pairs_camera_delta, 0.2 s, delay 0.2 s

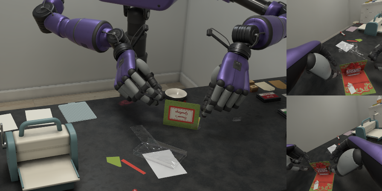R 58 2 1763, 70 71 -7, -39 31 -87, 22, tips 26 58 218, 41 106 220, 11 105 220, -17 70 115, -38 68 104. L 244 53 1716, -44 82 37, 4 -39 92, 4, tips 26 -60 217, 28 -105 220, 11 -76 130, -17 -71 116, -37 -69 104. Camera 875, 6 -90 -43

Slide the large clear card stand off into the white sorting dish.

R: position x=+0 y=+0 z=+0 grip=+1 thumb thumb_x=+0 thumb_y=+0 thumb_z=+1 index index_x=+0 index_y=+0 index_z=+0 middle middle_x=+0 middle_y=+0 middle_z=+0 ring ring_x=+0 ring_y=+0 ring_z=+0 little little_x=+1 little_y=+0 little_z=+0 | L: position x=+10 y=+17 z=+4 rotation rx=-1.6 ry=+1.9 rz=-3.7 grip=-1 thumb thumb_x=+0 thumb_y=+0 thumb_z=+0 index index_x=+0 index_y=+0 index_z=+0 middle middle_x=-1 middle_y=+0 middle_z=-1 ring ring_x=+0 ring_y=+0 ring_z=+0 little little_x=+0 little_y=-1 little_z=-1
